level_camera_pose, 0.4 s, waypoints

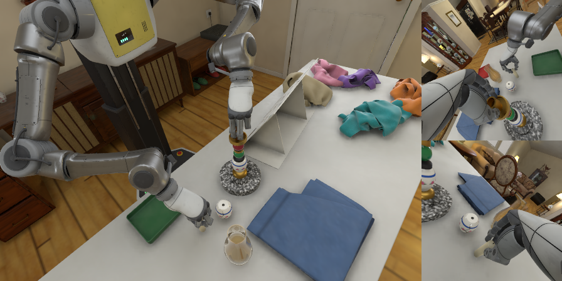R -113 628 301, 0 100 0, 90 0 -43, 14, tips 16 33 134, 26 62 135, 6 64 135, -11 47 61. L 26 459 497, 1 100 1, 10 -1 99, 22, tips 15 -32 134, 25 -69 135, 7 -70 135, -11 -44 66. Camera 1492, -9 70 71, 99 12 0
R472657325500600500590500457014t500500500i500500500m500500500r500500500 L507615374501600501510499599022t500500500i500500500m500500500r500500500

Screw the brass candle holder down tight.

R472657325500600500590500457000t498508498i499496499m500496499 L507614374501600500570499572007t500487496i499505499m500507498r500498495
